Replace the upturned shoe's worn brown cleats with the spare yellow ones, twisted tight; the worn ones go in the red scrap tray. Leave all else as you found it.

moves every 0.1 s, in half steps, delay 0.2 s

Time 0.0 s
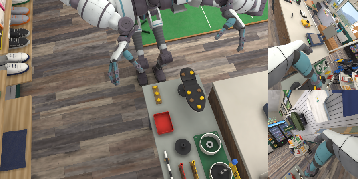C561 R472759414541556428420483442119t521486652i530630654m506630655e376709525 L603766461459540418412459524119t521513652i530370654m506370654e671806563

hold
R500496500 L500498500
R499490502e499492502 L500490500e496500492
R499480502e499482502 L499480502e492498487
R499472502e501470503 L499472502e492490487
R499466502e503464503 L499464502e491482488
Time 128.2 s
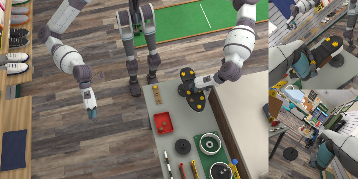C561 R419814385501593463516463408013t524535634i526582636m509554593e341795516 L568830426496600499599504485007t525462634i526425637m509445579e632755520

L499504504503592497500
L498504506503578497500
L502504507503550497500
L504504506503522499500
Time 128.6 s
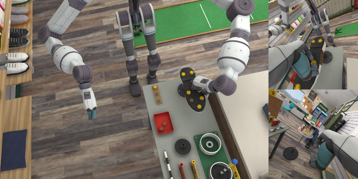C561 R418815384502593463516463408013t524535634i526582636m509554593e341795516 L567829425496600502569504428006t531462634i526425637m509445579e620754503

hold
L504504506501502498500
hold
Lt499474485i506526482
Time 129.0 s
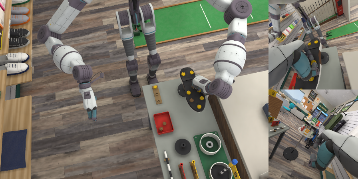C561 R419814385502593463516463408013t524535634i526582636m509554593e341795516 L567829426497600503562504422006t531462634i526425637m509445579e618754501

Lt498487494i503513493
Lt500501500i500500501
Li500499500
hold
L501502503t501501500i500498500
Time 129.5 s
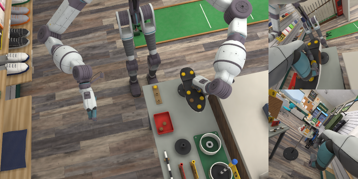C561 R419814385502593463516463408013t524535634i526582636m509554593e341795516 L568829426497600503562504421007t530462634i527425637m509445579e618754501

Lt500502500i499497500
Lt498505500i499493499m500501504
Lt496507500i499492499m500501508
Lt495504499m500502509
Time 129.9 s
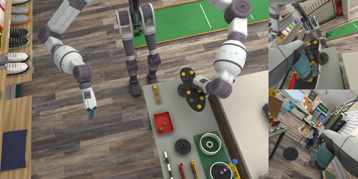C561 R419814385502593463516463408013t524535634i526582636m509554593e341795516 L568830426497600503562504421010t531464634i526422637m509445579e618754501

Lt496501499i500498499m500500508
Lt497499500m500499506
hold
L500498500
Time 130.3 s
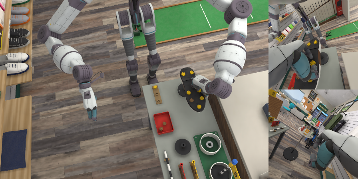C561 R419814385502593463516463408013t524535634i526582636m509554593e341795516 L568830426497600503562504421017t526469633i525416635m509446590e618754501

L500494500
L499486497e501488496
L496478494e500484494
L484476479e487488483
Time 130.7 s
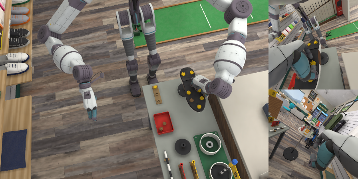C561 R419814385502593463516463408013t524535634i526582636m509554593e341795516 L568829426497600503562504421017t524468634i526416635m509445592e618753501

L469480463500502500500m500500501e470494466
L456492450e451498453
L451506442500504500500e441504447
L459514449e442506454
